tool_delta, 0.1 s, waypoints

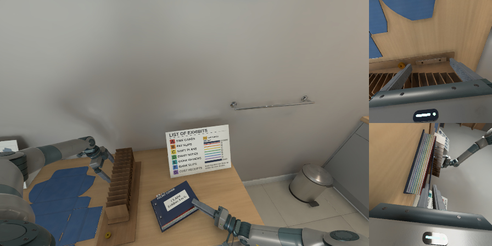R 54 779 368, -85 5 53, -9 -99 -5, 12. L -453 791 567, 24 97 4, -18 0 98, 128. Base. Camera 852, 0 59 81, 100 0 0

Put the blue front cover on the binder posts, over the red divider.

R496498496500500504499 L500500499 B500500500
